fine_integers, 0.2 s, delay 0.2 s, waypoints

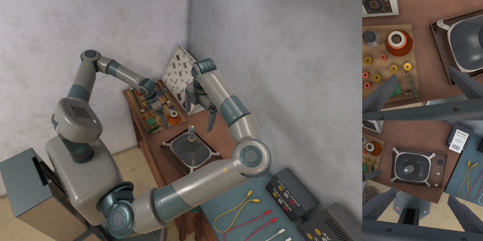R 517 -74 418, 0 0 -100, 0 -100 0, 128. L 526 238 120, 17 -20 -97, -18 -97 17, 128. Base. Camera 54 -508 1144, 42 50 -76, 78 -63 2
51693,-7393,41784,31394,-17,-21,12800,52648,23803,12036,29335,-2440,2759,12800,0,0,0

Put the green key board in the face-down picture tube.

51669,-7360,41789,31407,-18,-9,12800,49517,26160,11734,30849,-184,647,12800,13,-18,-9
